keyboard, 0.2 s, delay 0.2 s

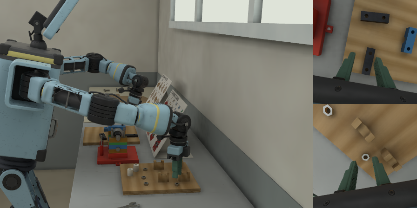R 95 580 1384, -1 100 -1, 39 2 92, 31. L -147 513 1979, -33 94 -5, -15 0 99, 40. Base. Camera 648, 1 22 98, 100 -3 0

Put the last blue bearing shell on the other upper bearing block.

L> a24 f16 w44
